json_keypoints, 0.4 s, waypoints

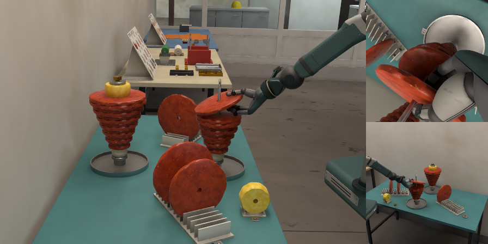R 410 431 271, 54 84 3, 12 -4 -99, 20, tips 13 29 124, 20 63 125, 5 64 125. Base. Camera -987 856 665, 93 -18 -31, -18 -98 2
{"arm": {"points": [345.1, 330.2, 268.2, 408.2, 431.6, 291.1, 412.8, 429.9, 251.7], "thumb": [13.3, 28.9, 123.6], "index": [20.0, 63.0, 125.2], "middle": [5.3, 64.2, 125.3]}, "base": [0.0, 0.0, 0.000]}

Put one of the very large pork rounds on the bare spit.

{"arm": {"points": [328.3, 304.5, 271.1, 392.6, 406.9, 283.7, 395.2, 402.6, 245.2], "thumb": [15.1, 29.0, 124.5], "index": [21.6, 63.2, 124.9], "middle": [4.3, 63.5, 125.3]}}
